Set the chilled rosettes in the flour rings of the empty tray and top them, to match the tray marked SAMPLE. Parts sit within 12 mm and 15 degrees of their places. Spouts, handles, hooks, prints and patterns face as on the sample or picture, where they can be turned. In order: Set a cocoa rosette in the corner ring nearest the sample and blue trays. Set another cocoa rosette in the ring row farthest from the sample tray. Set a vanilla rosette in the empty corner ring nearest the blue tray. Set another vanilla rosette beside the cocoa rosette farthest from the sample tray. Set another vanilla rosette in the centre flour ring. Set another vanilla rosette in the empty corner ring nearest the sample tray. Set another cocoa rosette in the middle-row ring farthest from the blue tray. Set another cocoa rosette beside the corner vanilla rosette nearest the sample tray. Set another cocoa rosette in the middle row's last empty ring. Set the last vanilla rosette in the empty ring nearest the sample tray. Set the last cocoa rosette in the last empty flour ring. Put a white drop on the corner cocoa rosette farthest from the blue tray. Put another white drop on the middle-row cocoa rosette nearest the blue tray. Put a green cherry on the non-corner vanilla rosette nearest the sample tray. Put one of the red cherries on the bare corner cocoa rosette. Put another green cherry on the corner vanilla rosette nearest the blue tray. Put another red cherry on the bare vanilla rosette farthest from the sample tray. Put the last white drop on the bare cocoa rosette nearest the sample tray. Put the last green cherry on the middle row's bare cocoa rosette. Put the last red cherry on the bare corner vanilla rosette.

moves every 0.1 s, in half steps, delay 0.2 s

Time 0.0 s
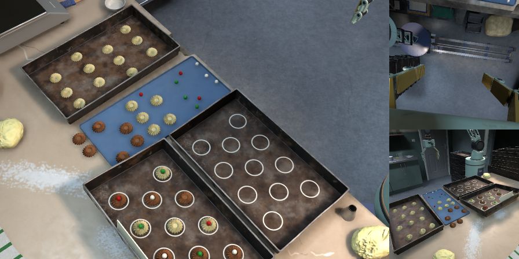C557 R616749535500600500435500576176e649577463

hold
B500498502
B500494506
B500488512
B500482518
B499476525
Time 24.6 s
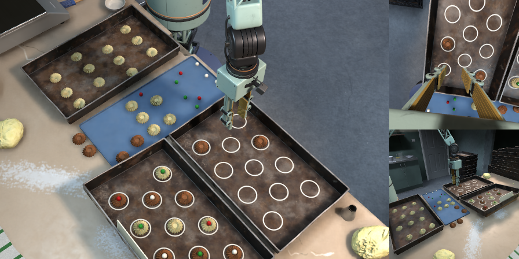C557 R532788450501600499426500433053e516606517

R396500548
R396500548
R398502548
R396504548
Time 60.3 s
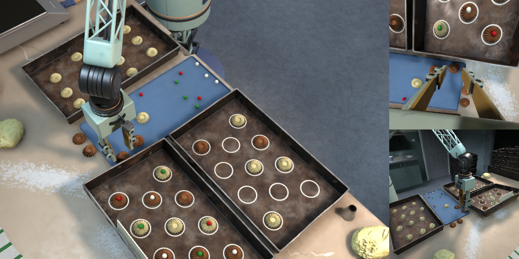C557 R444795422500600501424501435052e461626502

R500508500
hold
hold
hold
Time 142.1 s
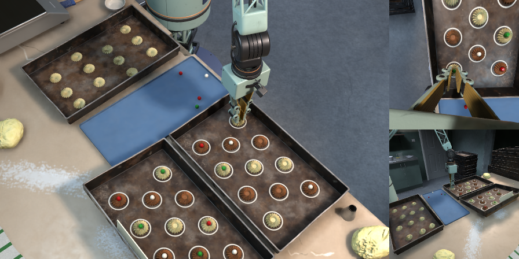C557 R539800459500600500414500450017e524612514

hold
hold
R498486501
R494470506
R482454518
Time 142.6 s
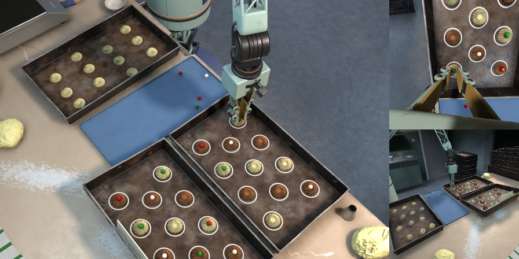C557 R539800459500600501414500450020e523611514

R467450532500500500503
R449456551
R435470568
R427486576
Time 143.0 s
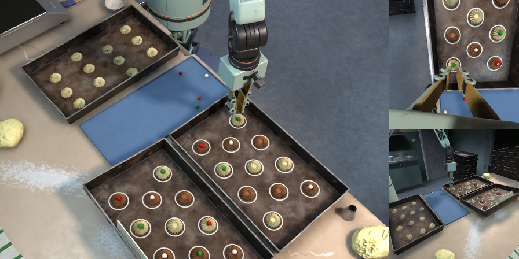C557 R535792462500600500414500450020e520605519

R422494577
R422498579
R424500579
R424502579
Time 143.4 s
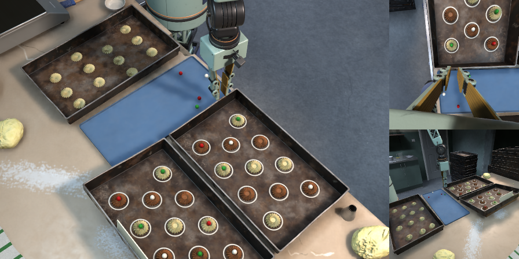C557 R519788479501600499414500450023e508594528

R424506579
R425510575
R431514569
R442518562
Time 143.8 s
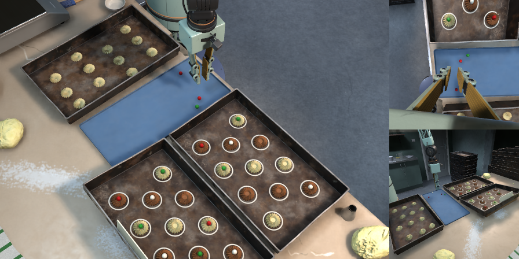C557 R503788496501600499414500450023e498591531

R451522552
R464526537
R476526524
R488524513
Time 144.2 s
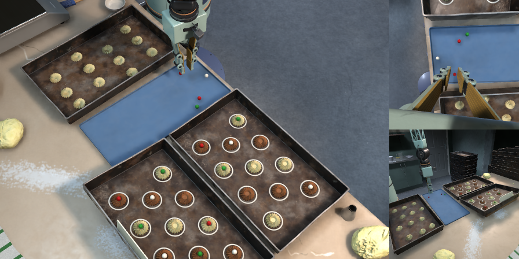C557 R491792508501600499414500450023e490592529

R494518506
R497512503
R500508500
R500504500
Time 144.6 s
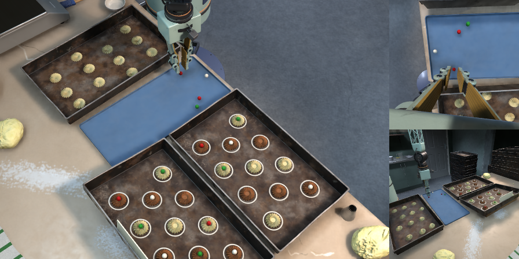C557 R489796510500600500414500450023e489595526

hold
hold
hold
R500514500
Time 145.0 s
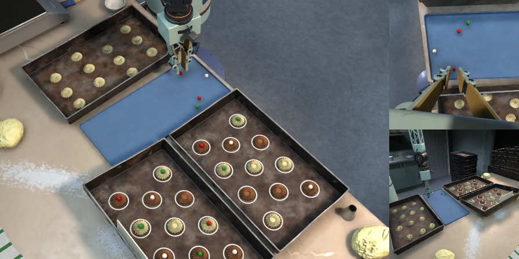C557 R489797510500600500414500450023e489595525

R500526500
R500528500
R500520500
hold
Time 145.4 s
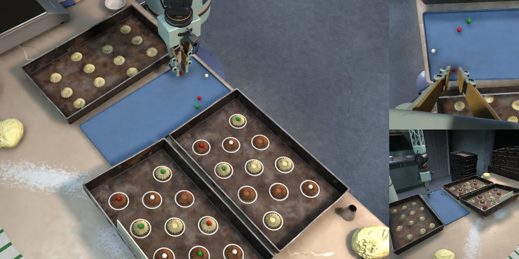C557 R489801510500600501414500450023e489599521

hold
hold
R500500500500500500489
hold
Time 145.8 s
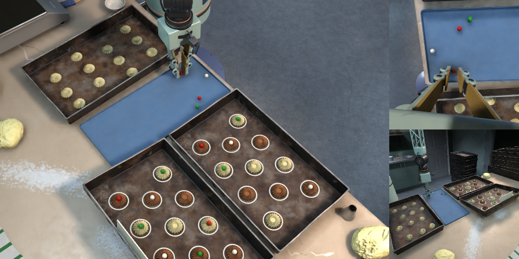C557 R489802510500600500414500450023e489600520

hold
hold
hold
hold
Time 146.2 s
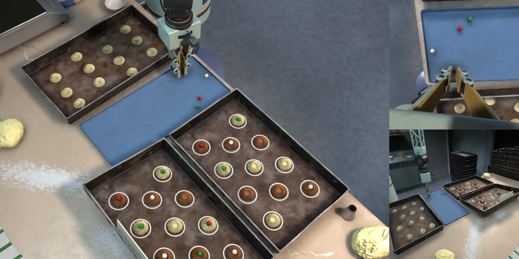C557 R489803510500600500414500450013e489600520

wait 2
R502484499500502500500
R506466494
R521450479500506500500
R537446459500508500500
R558452438500512500500
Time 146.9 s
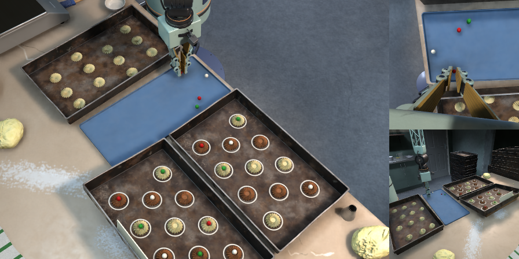C557 R489798510500600500413500451013e490595525

R569464425500516500500
R578478415500518500500
R581486414498518499500
R581494414499518498500
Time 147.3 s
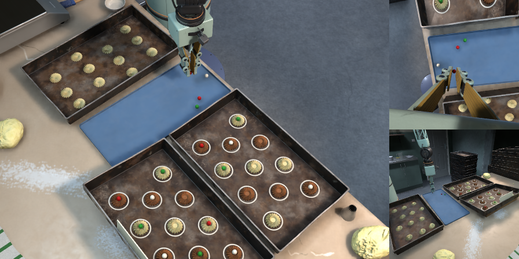C557 R499789499499600500409500458013e498591530

R581500414499518498500
R581502412497518497500
R582500414497518497500
R580502414497518497500
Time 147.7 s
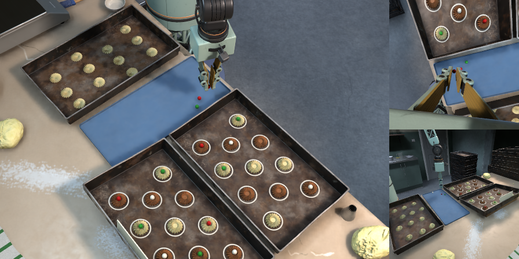C557 R518787479498600502404499472013e511596526

R579504411497520497500
R581504414497518497500
R579502413497518497500
R581502414497518497500
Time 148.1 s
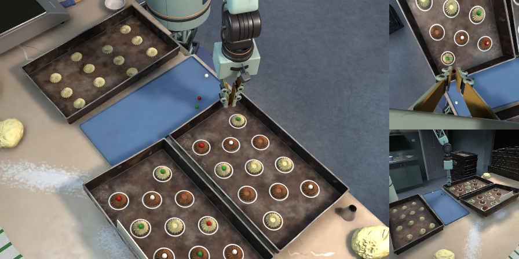C557 R534787461498600502401499485013e521604520

R581502414495518496500
R581506414495518496500
R579510413495518496500
R579514413497518497500
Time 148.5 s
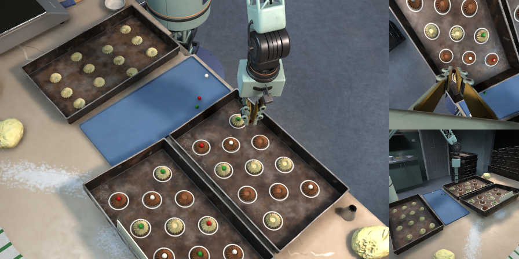C557 R551787443499600502400499498013e530614514

R575520418497518497500
R566528428495516496500
R554534439495512496500
R541538456495508496500
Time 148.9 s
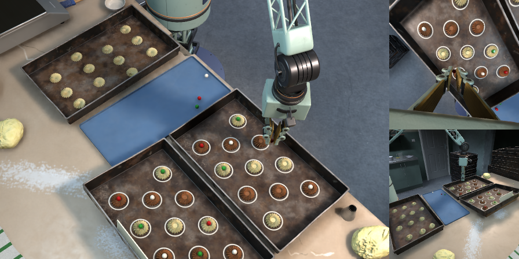C557 R565789428499600502400498509013e536625508

R526540470494506498500
R513534485
R504526493497502497500
R501516498
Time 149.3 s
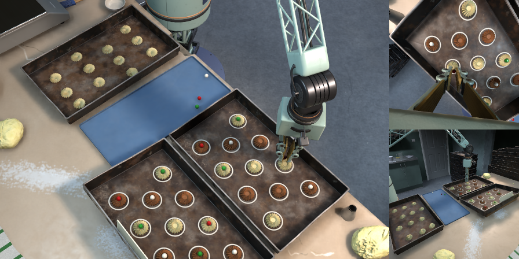C557 R574796418499600502401499516013e542637502

R498510499
R500504500
hold
hold
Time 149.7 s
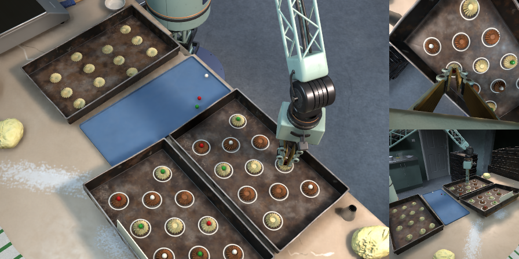C557 R574800417500600500402500517013e542639501

hold
R500500500500500500507
hold
hold
hold
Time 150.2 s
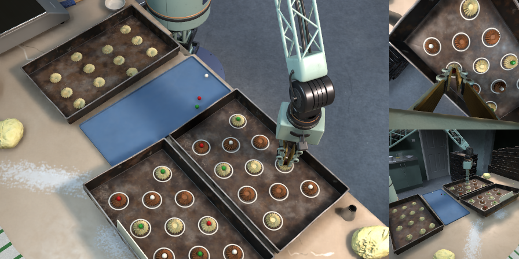C557 R574800417500600500402500517013e542639501

hold
hold
R497486503
R493472510500502500500
R482456526500506500500
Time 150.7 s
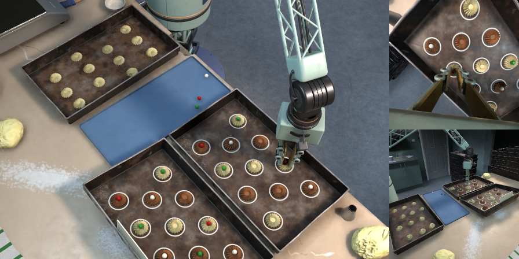C557 R574800417500600500402500517020e542639501

R470454545500510500503
R452460567500514500500
R442470581502518501500
R438480588504520501500
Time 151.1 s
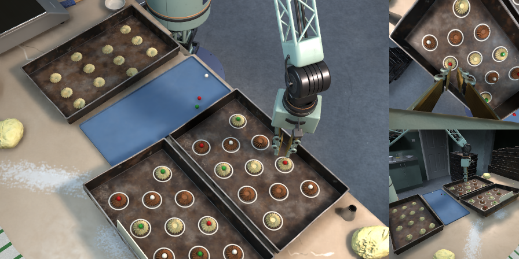C557 R570792424500600499403501522020e539630505

R439488592504520501500
R438494594504520501500
R437498592503520503500
R435500591505520504500
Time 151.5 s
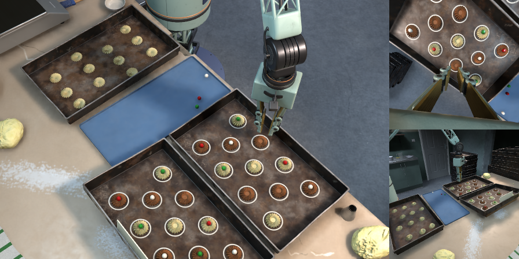C557 R556788445501600498407502537023e531611516

R434500593506520502500
R434500593506522502500
R437500592506522502500
R437500592503520503500
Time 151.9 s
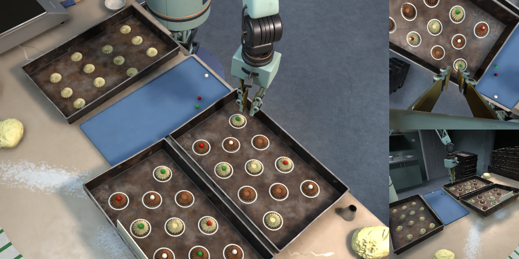C557 R542788463501600498414502551023e524602523

R437500592503520503500
R437504592506520502500
R437506590506520502500
R438510588504518501500
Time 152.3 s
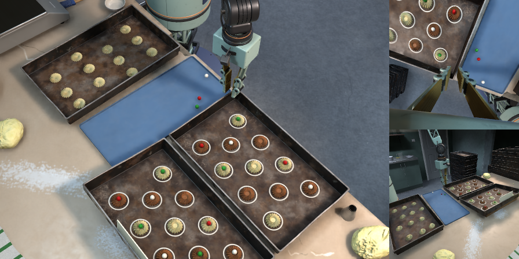C557 R529788482501600498422502563023e517595529

R443512585503518503500
R448518574503516503500
R459524561504514501500
R470526545504510501500
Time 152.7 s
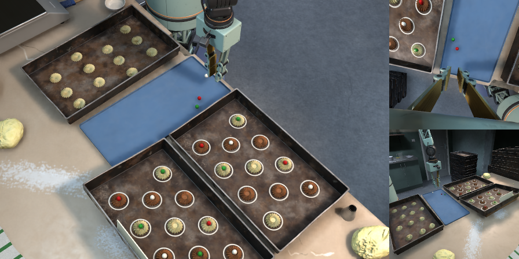C557 R518790498501600498430502572023e512592531

R478526531504508501500
R488524517
R493520508504502501500
R499512502
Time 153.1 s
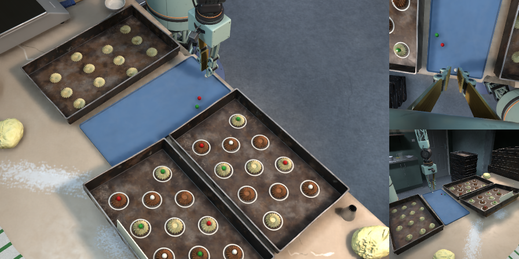C557 R512795507501600499435501576023e508594528

R500508500
hold
hold
hold
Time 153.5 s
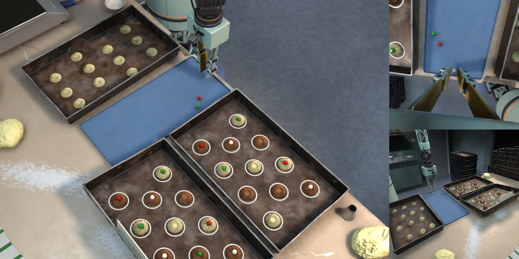C557 R512797507500600500436500577023e509596526

R499512502
R499526502
R500528500
R500520500
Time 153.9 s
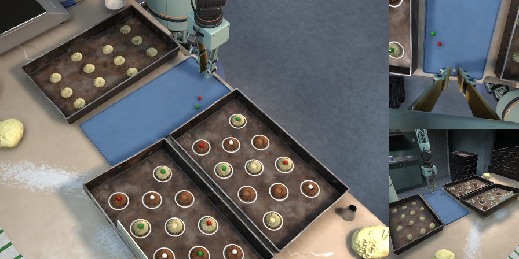C557 R512799507500600500436500576023e509597525

R500510500
hold
hold
R500498500500500500489
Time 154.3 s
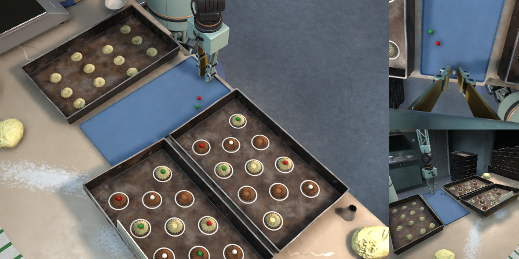C557 R512803507500600500436500577023e509601521

R500500500
hold
hold
hold
